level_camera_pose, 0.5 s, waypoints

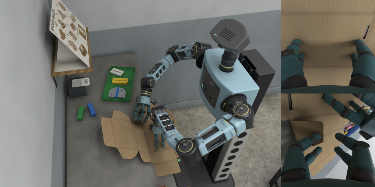R -11 1165 929, -20 56 -80, 54 -62 -57, 29, tips 19 -23 131, 19 23 131, -19 23 131, -19 -23 131. L 85 1234 849, 0 100 0, 21 0 -98, 112, tips 18 66 132, 19 -66 131, -19 -67 131, -19 65 131. Base. Camera 1249, -1 72 70, 100 1 0
R497791482480556420554438443029t500500500i500500500m500500500r500500500 L521809462500600500521500402112t500500500i500500500m500500500r500500500 B500500500

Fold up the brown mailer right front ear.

R511790507492562422542431441030t500500499 L521810462500600500521500402101t500499500i500504502m500500501r500497501
